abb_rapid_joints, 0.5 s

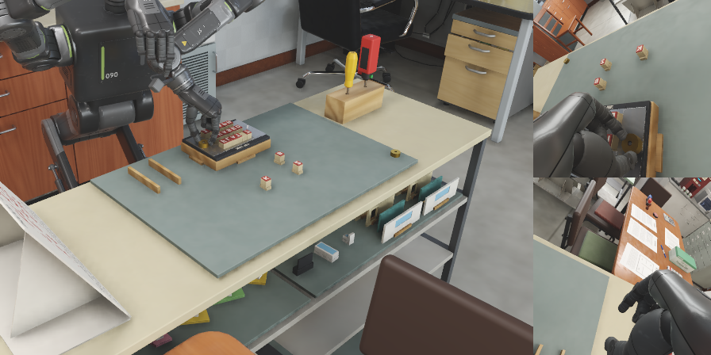R joints 140 23 -87 72 88 -91 49, 608 -102 323, 0 0 -100, 100 1 0, 21, tips 15 22 124, 15 72 126, 6 43 74, -10 40 66, -22 39 60. L joints 139 10 -117 107 91 -88 134, 500 53 63, 0 0 -100, -71 -70 0, 7, tips 16 -31 124, 15 -62 125, 7 -44 64, -10 -41 57, -22 -41 52. Torso joints 126. Base. Camera 1717 -582 793, -71 48 -52, 54 84 4
T_ROB_R: MoveAbsJ [139.9,23.1,-87.1,72.2,87.8,-91.4,48.8], vmax, fine, tool0;
T_ROB_R: g_MoveTo 21.1;
T_ROB_R: Set_thumb [15.0,21.5,124.1];
T_ROB_R: Set_index [15.0,71.9,125.7];
T_ROB_R: Set_middle [6.1,43.4,74.3];
T_ROB_R: Set_ring [-9.5,40.3,66.1];
T_ROB_R: Set_little [-21.6,38.9,59.7];
T_ROB_L: MoveAbsJ [139.4,9.6,-117.3,106.9,91.2,-88.1,133.8], vmax, fine, tool0;
T_ROB_L: g_MoveTo 6.6;
T_ROB_L: Set_thumb [16.2,-31.2,123.6];
T_ROB_L: Set_index [15.4,-61.6,124.7];
T_ROB_L: Set_middle [6.9,-43.9,63.5];
T_ROB_L: Set_ring [-9.9,-40.9,57.1];
T_ROB_L: Set_little [-21.9,-41.2,51.6];
Set_torso [125.9];
Set_base [0.0,0.0,0.0];

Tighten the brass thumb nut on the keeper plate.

T_ROB_R: MoveAbsJ [140.0,23.1,-87.1,72.0,87.8,-91.5,48.6], vmax, fine, tool0;
T_ROB_R: g_MoveTo 21.7;
T_ROB_R: Set_thumb [15.1,21.2,124.1];
T_ROB_R: Set_index [14.8,72.0,125.7];
T_ROB_R: Set_middle [5.7,43.8,73.6];
T_ROB_R: Set_little [-21.4,38.9,59.8];
T_ROB_L: MoveAbsJ [140.6,16.7,-117.6,115.2,80.0,-77.0,117.2], vmax, fine, tool0;
T_ROB_L: g_MoveTo 0.0;
T_ROB_L: Set_thumb [19.0,-63.1,109.0];
T_ROB_L: Set_index [22.2,-29.5,108.4];
T_ROB_L: Set_middle [6.9,-44.9,62.4];
T_ROB_L: Set_ring [-9.8,-42.6,55.5];
T_ROB_L: Set_little [-21.6,-41.3,51.3];
Set_torso [125.0];
Set_base [-0.1,0.0,0.0];
